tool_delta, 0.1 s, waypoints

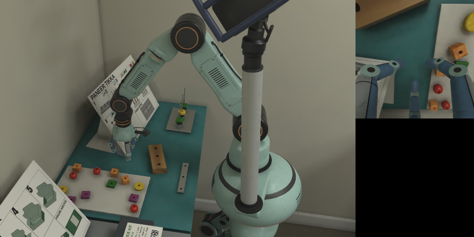R -171 907 1033, 0 100 1, -62 1 -79, 44, tips 0 -30 147, 26 15 147, -26 15 147. Base. Camera 978, 2 58 82, 100 -4 0

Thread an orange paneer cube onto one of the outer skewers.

R505545508500500499501i500500500m501500500 B500500500
